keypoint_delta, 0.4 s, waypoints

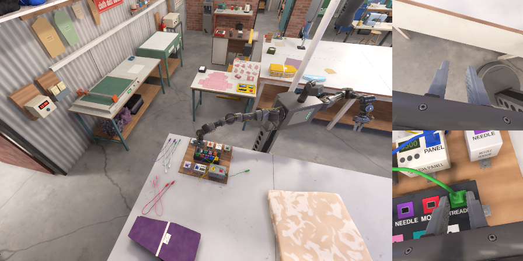R 2 1418 951, -16 81 -57, -96 0 27, 27. L 1507 1226 1075, -14 85 -51, -97 0 25, 27. Base. Camera 2391, -1 75 66, 100 1 0

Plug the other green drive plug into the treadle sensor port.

R508374526 L500500500
